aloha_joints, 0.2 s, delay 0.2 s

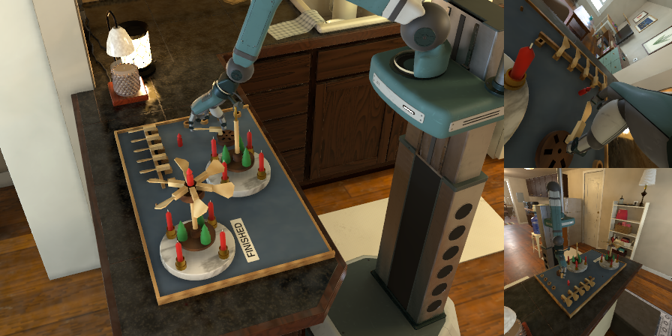R joints 38 58 102 -16 -16, 507 -347 978, -11 -12 -99, 90 -43 -5, 55, tips 15 0 125, 15 95 126, 7 45 63. Torso joints 882. Base. Camera 955 994 2008, -31 -70 -65, -91 41 -1
[0.669, 1.013, 1.787, -0.272, -0.283, 0.57, 0.015, 0.000, 0.125, 0.015, 0.095, 0.126, 0.007, 0.045, 0.063, 0.882, 0.000, 0.000, 0.000]

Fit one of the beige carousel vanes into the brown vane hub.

[0.669, 1.031, 1.782, -0.294, -0.284, 0.41, 0.015, 0.016, 0.125, 0.015, 0.080, 0.127, 0.007, 0.045, 0.063, 0.882, 0.000, 0.000, 0.000]
